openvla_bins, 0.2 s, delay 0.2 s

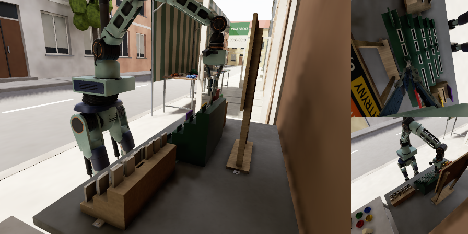R 170 -118 906, -3 96 28, -91 -15 38, 6. Base. Camera 422, 4 -96 -29

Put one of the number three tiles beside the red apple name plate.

128 130 128 128 128 128 0 128 128 128
